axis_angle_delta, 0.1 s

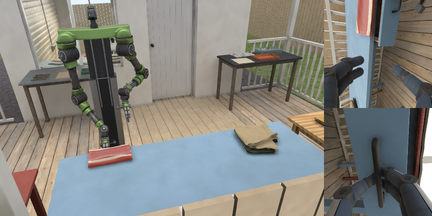R 480 -44 713, 99 0 -11, 11 0 99, 0, tips 0 -4 143, 12 1 145, -12 1 145. L 307 166 906, 85 1 -53, -53 -1 -85, 50, tips 0 34 146, 12 -33 147, -12 -33 147. Base. Camera 2031 74 1857, -87 19 -45, 24 97 -4

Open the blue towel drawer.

right position: -3.3 -0.1 0.0; rotation: -0.18 -0.50 0.85 0.2; gripper: 0.0; thumb: 0.0 2.1 -1.3; index: 0.0 -1.6 -0.9; middle: 0.0 -1.7 -0.9
left position: -0.1 0.0 0.0; rotation: 0.48 -0.88 -0.07 0.1; gripper: 5.0; thumb: 0.0 0.0 0.0; index: 0.0 0.0 0.0; middle: 0.0 0.0 0.0
base: 0.0 0.0 0.0
